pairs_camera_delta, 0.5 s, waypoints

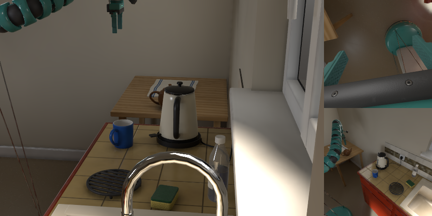R -210 -374 2217, 0 95 32, -12 32 -94, 110. Camera 736, 0 -95 -32

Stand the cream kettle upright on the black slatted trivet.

position x=+137 y=+109 z=-75 rotation rx=+29.8 ry=+5.6 rz=-1.3 grip=-43
